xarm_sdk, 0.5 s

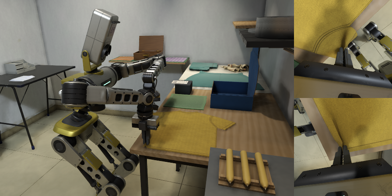R 402 -212 782, 0 0 -100, 100 0 0, 4. L 324 85 785, 0 0 -100, -85 -53 0, 4. Base. Camera 704 -1042 1307, -31 89 -34, 95 32 -4
right.set_servo_cartesian([401.8, -211.9, 782.4, 179.8, -0.1, 89.7])
right.set_gripper_position(33)
left.set_servo_cartesian([324.1, 84.8, 785.1, -179.8, -0.1, -57.9])
left.set_gripper_position(27)
base.move(0.0, 0.0, 0.0)

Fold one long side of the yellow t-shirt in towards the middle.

right.set_servo_cartesian([405.2, -212.7, 786.6, 180.0, -0.1, 89.7])
right.set_gripper_position(9)
left.set_servo_cartesian([334.0, 85.4, 795.0, -179.9, 0.0, -60.8])
left.set_gripper_position(12)
